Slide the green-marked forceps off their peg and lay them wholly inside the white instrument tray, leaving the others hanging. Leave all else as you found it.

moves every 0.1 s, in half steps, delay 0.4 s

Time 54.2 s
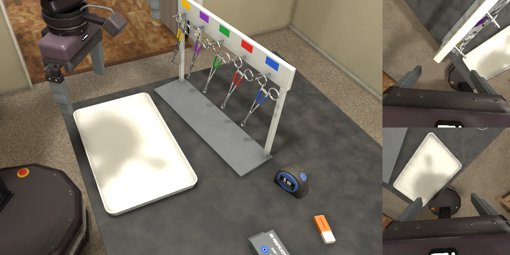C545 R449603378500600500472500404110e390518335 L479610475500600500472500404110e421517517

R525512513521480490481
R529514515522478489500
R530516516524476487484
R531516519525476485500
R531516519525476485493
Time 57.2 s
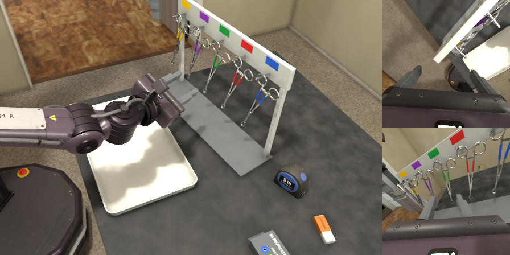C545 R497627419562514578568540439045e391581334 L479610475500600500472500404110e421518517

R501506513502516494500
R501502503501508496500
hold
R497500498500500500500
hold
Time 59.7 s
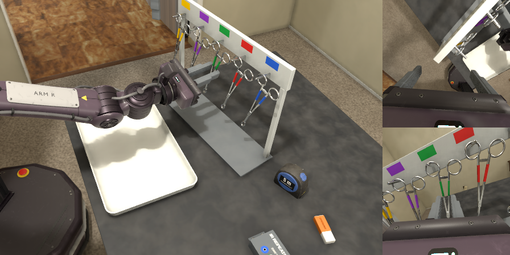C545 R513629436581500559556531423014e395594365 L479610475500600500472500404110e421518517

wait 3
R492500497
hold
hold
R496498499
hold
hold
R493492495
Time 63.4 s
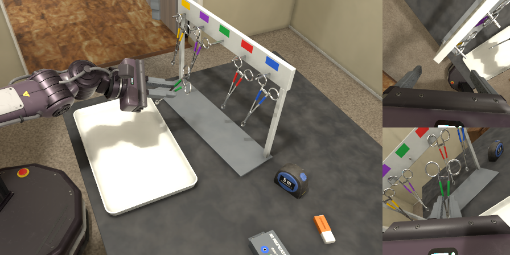C545 R488634419586540532509551414014e383592333 L480610475500600500472500404110e421518517

R471524482501520530500
R473524483501520530500
R473526483503522531500
R473526483503522531500e500530549
R473528483503520531500e504526554
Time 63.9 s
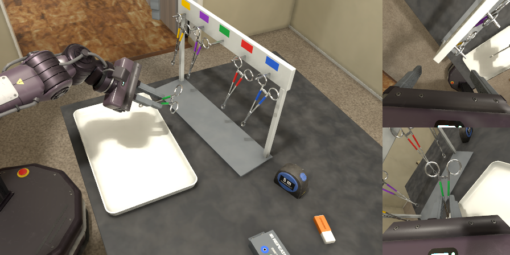C545 R480640413576563518477551417014e380596335 L479610475500600500472500404110e421518517

R474526485503520531500
R476528486503520531500
R475528487503520531500
R475528487503520531500
R478528487503520531500
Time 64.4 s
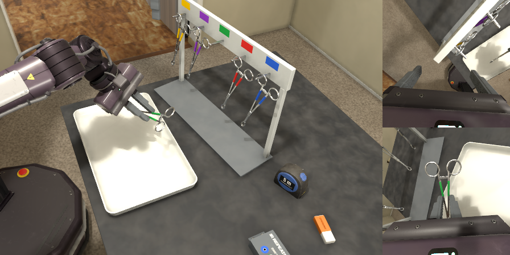C545 R473647409556582506447542426014e379604345 L479610475500600500472500404110e421518517

R479530488503520531500
R480530491501520530500
R482530490501520530500
R482530490501520530500e522478542
R481534492502516526500e516484526
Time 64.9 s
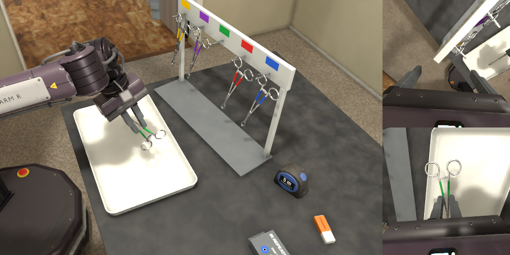C545 R467654405530595501424524440014e380609364 L479610475500600500472500404110e421518517

R481538492502512518500e508492506
R488538489502508508500e500500493
R490534493
R493524495
R497512498
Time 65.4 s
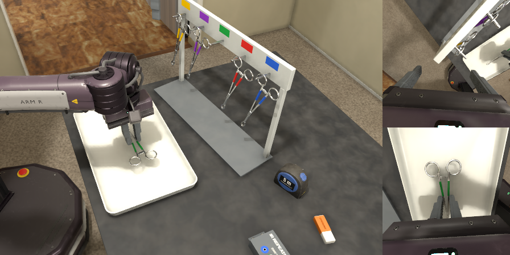C545 R463664403503600500411502455014e385605377 L480610475500600500472500404110e421517517

hold
hold
hold
hold
R496500499500500500518
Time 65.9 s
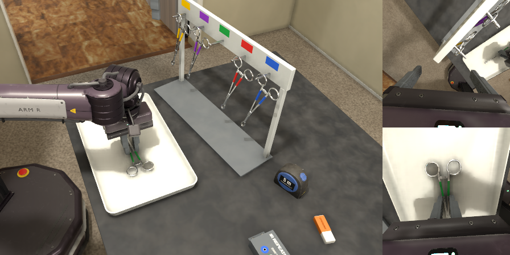C545 R461670402500600500410500457014e384607375 L479610475500600500472500404110e421517517

hold
hold
R498500499
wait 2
R497498498500500500526
R497486498
R500472500499500497538
R503456502504500488500e497502508
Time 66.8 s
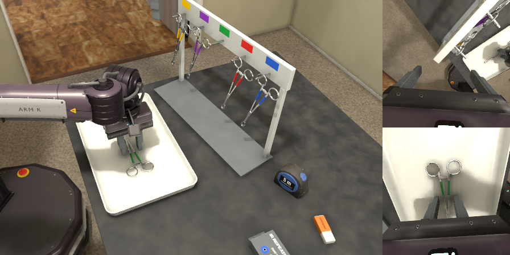C545 R461670402500600500410500457032e384607375 L479610475500600500472500404110e421517517

R509442504506500477538e491510499
R515434503507500473500e488510496
R520430502507500473500
R525430505507500473500
R527432507507500473500e491508492
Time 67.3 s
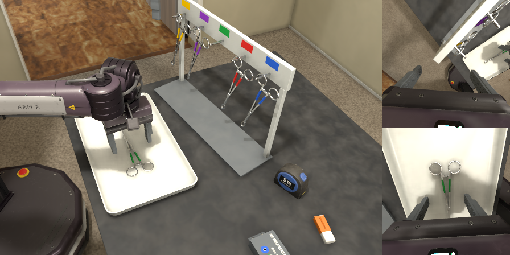C545 R463662403507600502410507457091e382608376 L480610475500600500472500404110e421518517

R523446506505500479500e492508494
R515464503503500485500e495504497
R506480502e501500496
Re502498497
hold
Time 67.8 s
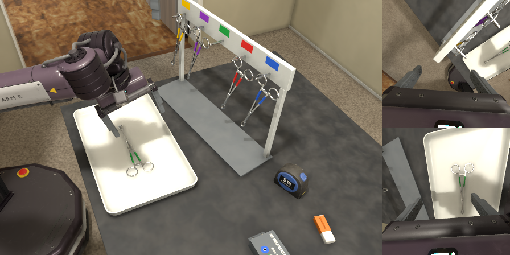C545 R469645404531595507415531458110e379611376 L479610475500600500472500404110e421517517

R497502498
hold
hold
hold
hold
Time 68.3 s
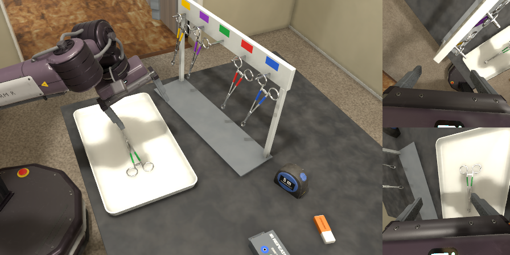C545 R471640405537593508417537459110e378612376 L480610475500600500472500404110e421517517

hold
hold
hold
hold
hold
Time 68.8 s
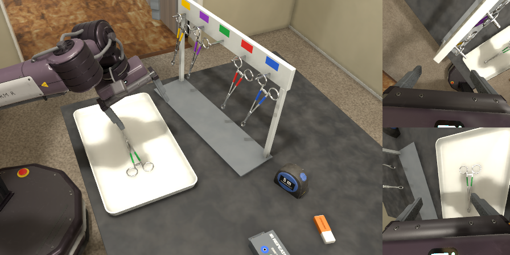C545 R471640405537593508417537459110e378612376 L479610475500600500472500404110e421517517

hold
hold
hold
hold
hold
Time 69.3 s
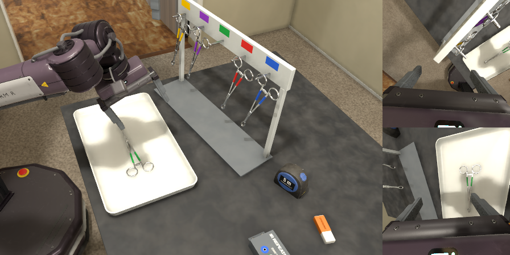C545 R471640405537593508417537459110e378612376 L479610475500600500472500404110e421517517

done
